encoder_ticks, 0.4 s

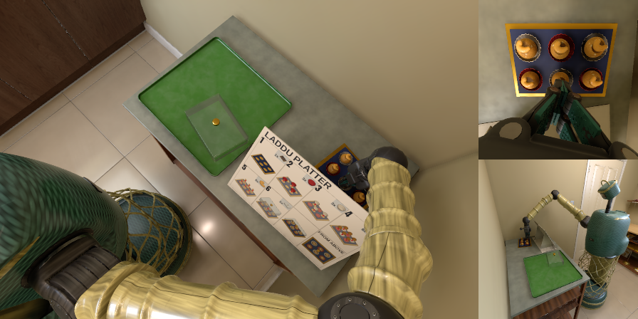R joints 143 43 0 94 135 50 34, 721 -576 74, 1 0 -100, -51 -86 -1, 0. Torso joints 598. Base. Camera 327 -379 930, 25 15 -96, 63 -78 4
3675,2533,2053,3113,3587,2617,2434,0,598,0,0,2048

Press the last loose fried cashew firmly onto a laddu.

3665,2535,2055,3112,3583,2609,2436,0,598,0,0,2048
